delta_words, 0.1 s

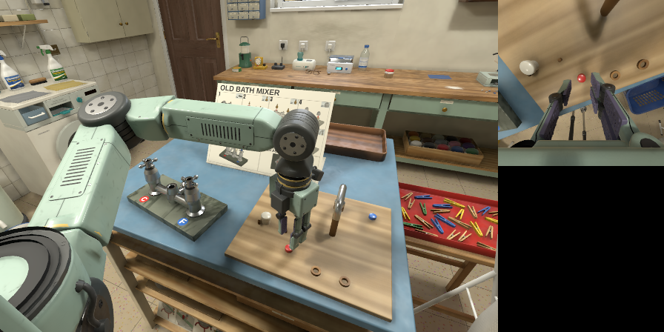R 77 431 372, 2 100 2, 65 0 -76, 33. Base. Camera 508, -2 56 83, 100 4 0

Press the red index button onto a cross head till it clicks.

R left 1 down 16 near 1 tipnear 1 tipleft 1 B500500500
